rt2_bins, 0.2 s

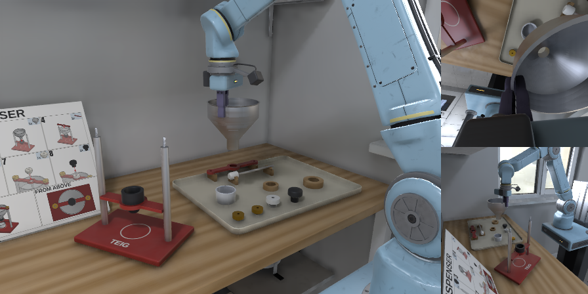R 556 5 264, -2 0 -100, 47 -88 0, 3. Base. Camera -119 508 441, 77 -57 -30, -59 -81 1

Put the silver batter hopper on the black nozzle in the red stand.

0 140 172 130 127 127 112 255 128 128 128
